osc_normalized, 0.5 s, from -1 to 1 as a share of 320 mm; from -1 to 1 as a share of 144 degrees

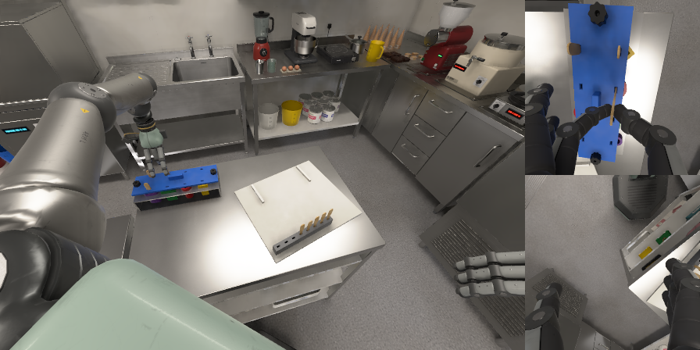R 378 -303 367, 0 0 -100, 0 100 0, 126, tips 0 -75 145, 23 74 147, 0 74 147, -23 74 147. L 507 665 170, -7 -6 -100, 79 61 -10, 0, tips 0 9 145, 23 -80 145, 0 -6 146, -23 -78 145. Base. Head 25 47. Camera 127 35 751, 61 29 -74, 43 -90 0

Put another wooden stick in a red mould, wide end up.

[0.000, 0.000, 0.000, 0.000, 0.000, 0.000, -1.00, 0.000, 0.000, 0.000, 0.000, 0.000, 0.000, 0.000, 0.000, 0.000, 0.000, 0.000, 0.000, 0.000, 0.002, -0.148, 0.000, 0.000, 0.000, 1.00, 0.000, 0.000, 0.000, 0.000, 0.000, 0.000, 0.000, 0.000, 0.000, 0.000, 0.000, 0.000, 0.000, 0.000, 0.000, 0.000, 0.000]
